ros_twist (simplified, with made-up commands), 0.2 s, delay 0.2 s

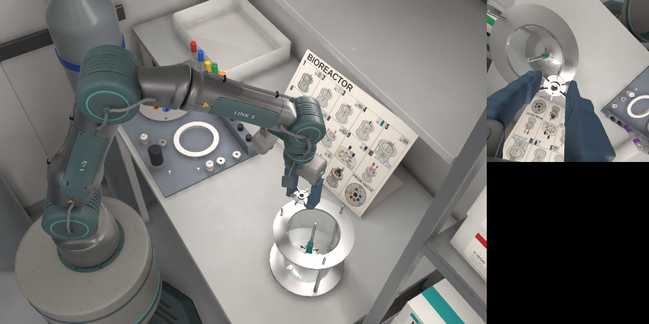R 360 -403 246, 0 0 -100, 10 99 0, 45. Base. Camera -248 -668 1223, 50 34 -80, 56 -83 0

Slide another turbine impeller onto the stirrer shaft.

twist: {linear: {x: -0.003, y: -0.005, z: 0.000}, angular: {x: 0.01, y: 0.00, z: 0.00}}
gripper: {position: 0.034}
cmd_vel: {linear: {x: 0.000, y: 0.000}, angular: {z: 0.00}}
